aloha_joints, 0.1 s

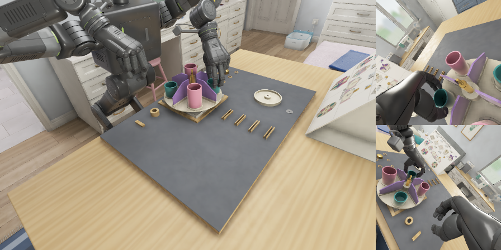R joints 136 75 -100 133 -83 73 -143, 367 -202 1076, 0 0 -100, 91 41 0, 15, tips 15 32 124, 24 62 125, 7 62 126, -10 41 66, -21 39 59. L joints 131 25 -119 114 78 -50 64, 470 50 978, 4 6 -100, -86 51 0, 46, tips 15 -14 125, 24 -75 126, 7 -76 126, -10 -42 56, -22 -42 51. Torso joints 234. Base. Camera 839 -500 1341, -51 55 -66, 76 65 -5
[2.281, 0.435, -2.069, 1.990, 1.356, -0.880, 1.118, 0.48, 0.015, -0.014, 0.125, 0.024, -0.075, 0.126, 0.007, -0.076, 0.126, -0.010, -0.042, 0.056, -0.022, -0.042, 0.051, 2.381, 1.313, -1.739, 2.316, -1.443, 1.275, -2.499, 0.16, 0.015, 0.032, 0.124, 0.024, 0.062, 0.125, 0.007, 0.062, 0.126, -0.010, 0.041, 0.066, -0.021, 0.039, 0.059, 0.234, 0.000, 0.000, 0.000]

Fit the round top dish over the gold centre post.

[2.318, 0.473, -2.065, 1.914, 1.484, -0.867, 0.958, 0.61, 0.015, -0.010, 0.125, 0.024, -0.083, 0.126, 0.007, -0.083, 0.126, -0.010, -0.040, 0.062, -0.021, -0.040, 0.056, 2.379, 1.313, -1.740, 2.317, -1.445, 1.273, -2.499, 0.16, 0.015, 0.031, 0.124, 0.024, 0.062, 0.125, 0.007, 0.062, 0.125, -0.010, 0.041, 0.066, -0.021, 0.040, 0.058, 0.234, 0.000, 0.000, 0.000]
